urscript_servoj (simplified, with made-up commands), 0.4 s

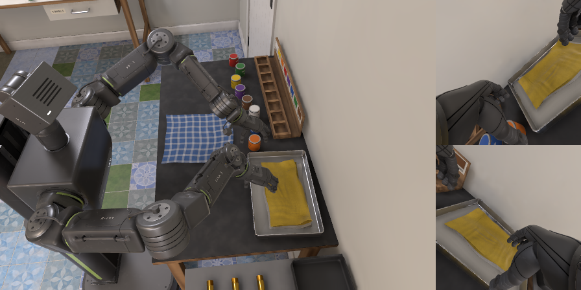R joints 110 15 -118 89 68 -59 85, 606 -16 116, 4 0 -100, 100 -1 4, 71, tips 13 -2 105, 18 81 106, 3 81 105, -11 82 102, -23 80 90. L joints 114 39 -124 99 66 -51 72, 608 170 117, 4 0 -100, -100 1 -4, 70, tips 13 2 105, 18 -81 105, 3 -81 105, -11 -82 102, -23 -81 89. Torso joints 636. Base. Camera 501 -534 998, -2 62 -79, 100 -3 -5
right: servoj([1.9177, 0.2679, -2.0608, 1.5585, 1.1927, -1.0230, 1.4911])
right: rq_move(31)
right: set_thumb([0.013, -0.002, 0.105])
right: set_index([0.018, 0.081, 0.106])
right: set_middle([0.003, 0.081, 0.105])
right: set_ring([-0.011, 0.082, 0.102])
right: set_little([-0.023, 0.080, 0.090])
left: servoj([1.9853, 0.6797, -2.1557, 1.7346, 1.1538, -0.8828, 1.2597])
left: rq_move(33)
left: set_thumb([0.013, 0.002, 0.105])
left: set_index([0.018, -0.081, 0.105])
left: set_middle([0.003, -0.081, 0.105])
left: set_ring([-0.011, -0.082, 0.102])
left: set_little([-0.023, -0.081, 0.089])
set_torso([0.636])
set_base([0.000, 0.000, 0.0000])

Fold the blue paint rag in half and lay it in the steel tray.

right: servoj([1.9412, 0.1415, -2.0024, 1.7191, 1.1686, -1.1762, 1.7350])
right: rq_move(32)
right: set_thumb([0.013, -0.002, 0.104])
right: set_ring([-0.011, 0.082, 0.103])
right: set_little([-0.023, 0.082, 0.089])
left: servoj([2.0477, 1.0254, -2.1645, 2.0447, 1.0616, -0.9644, 1.2009])
left: set_middle([0.003, -0.080, 0.105])
left: set_ring([-0.010, -0.082, 0.102])
left: set_little([-0.023, -0.082, 0.089])
set_base([0.000, 0.000, -0.0002])
